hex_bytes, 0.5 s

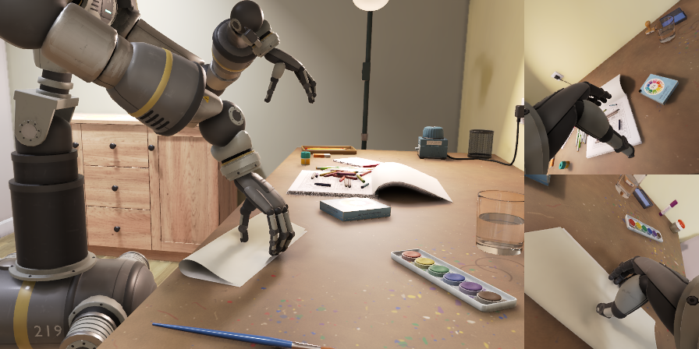R -1 263 779, -18 98 7, 93 19 -31, 46, tips 12 12 104, 17 71 105, 3 70 105, -11 68 102, -24 70 92. L 63 45 1135, 0 100 0, -100 0 -4, 81, tips 13 10 103, 18 -89 104, 3 -90 105, -11 -90 102, -24 -88 86. Camera 1031, 0 19 98, 100 -1 0

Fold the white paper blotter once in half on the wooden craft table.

8087A88246FE7FB7FF4357FF7C180080B8397FB8008298097FF8518018038367FB800800800800800800000800800800800800800800800800800800800800800800
